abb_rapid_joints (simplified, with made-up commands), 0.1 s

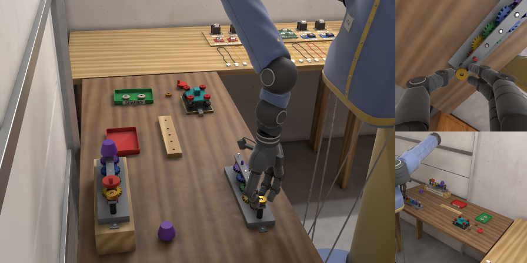R joints 109 -15 -118 105 -54 9 -10, 504 285 91, 1 -1 -100, -78 -62 0, 29, tips 0 -26 177, 15 26 179, -15 26 178. Torso joints 795. Base. Camera 884 1310 915, -17 -85 -50, -98 18 2
MoveAbsJ [108.5,-15.1,-118.3,105.5,-54.3,8.6,-9.6], v10, fine, tool0;
g_MoveTo 29.2;
Set_thumb [0.0,-26.0,176.6];
Set_index [15.2,25.8,178.6];
Set_middle [-15.2,25.6,178.0];
Set_torso [795.3];
Set_base [0.0,0.0,0.0];

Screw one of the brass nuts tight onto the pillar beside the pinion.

MoveAbsJ [111.7,-16.7,-121.0,106.0,-49.5,10.1,-33.8], v150, fine, tool0;
g_MoveTo 28.8;
Set_thumb [0.0,-26.0,176.7];
Set_index [15.2,25.5,178.7];
Set_middle [-15.2,25.2,177.9];
Set_torso [794.0];
Set_base [-0.2,-0.2,0.0];
